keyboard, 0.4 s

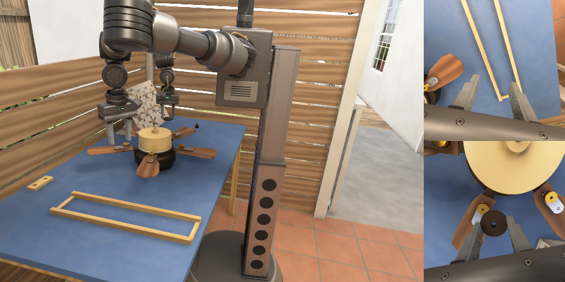R -198 465 1392, 0 100 1, -99 0 -12, 40. L -277 370 859, 0 100 0, -71 0 -70, 48. Base. Camera 1436, 2 39 92, 100 -6 0

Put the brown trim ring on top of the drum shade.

R> a25 r15 s45 x9
